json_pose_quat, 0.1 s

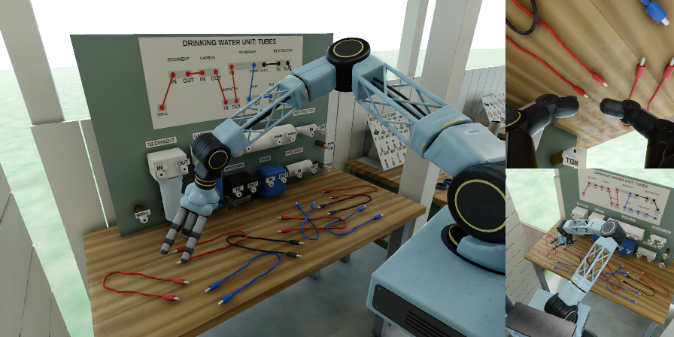R 694 299 114, 24 15 -96, -55 84 -1, 26, tips 0 -26 158, 30 125 157, 0 23 160, -30 125 157. Base. Camera 8 627 636, 71 -58 -39, -64 -76 -3
{"arm": {"position": [0.694, 0.299, 0.114], "rotation": [0.136, -0.283, 0.949, 0.037], "gripper": 0.026, "thumb": [0.000, -0.026, 0.158], "index": [0.030, 0.125, 0.157], "middle": [0.000, 0.023, 0.160], "ring": [-0.030, 0.125, 0.157]}, "base": [0.000, 0.000, 0.000]}

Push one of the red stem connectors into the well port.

{"arm": {"position": [0.706, 0.321, 0.094], "rotation": [0.090, -0.398, 0.912, 0.039]}}
